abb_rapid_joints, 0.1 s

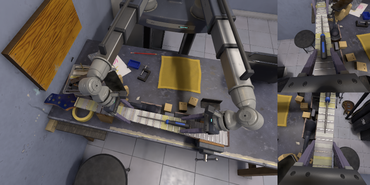R joints 5 132 132 33 -93 86, 713 -104 114, 1 55 -84, 100 -1 0, 56. L joints 11 131 146 42 -97 82, 716 134 138, 0 -67 -74, -100 1 0, 45. Torso joints 555. Camera 956 -4 797, -47 -11 -88, -22 98 0
T_ROB_R: MoveAbsJ [5.5,132.0,132.0,32.9,-92.6,85.7], vmax, fine, tool0;
T_ROB_R: g_MoveTo 56.0;
T_ROB_L: MoveAbsJ [10.5,131.0,146.5,41.8,-97.2,81.9], vmax, fine, tool0;
T_ROB_L: g_MoveTo 44.5;
Set_torso [555.2];

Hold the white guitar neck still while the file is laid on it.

T_ROB_R: g_MoveTo 46.0;
T_ROB_L: MoveAbsJ [11.3,131.9,147.3,43.7,-98.0,81.6], vmax, fine, tool0;
T_ROB_L: g_MoveTo 49.5;
